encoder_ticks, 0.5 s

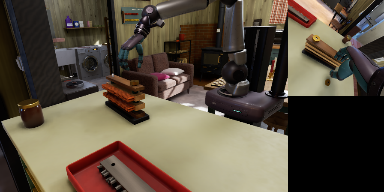R joints 43 9 8 93 25 50 -47, 497 -220 1136, 0 0 -100, 100 -1 0, 48, tips 14 15 124, 21 78 125, 5 78 125, -12 79 122, -27 81 110. Torso joints 655. Base. Camera 916 449 1294, -54 -77 -35, -81 59 -4
2535,2154,2136,3103,2336,2611,1518,48,14,15,124,21,78,125,5,78,125,-12,79,122,-27,81,110,655,0,0,2048

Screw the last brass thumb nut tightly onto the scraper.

2650,2254,2152,3030,2445,2786,1138,48,14,15,124,21,78,125,5,78,125,-12,79,122,-27,80,109,655,0,0,2048
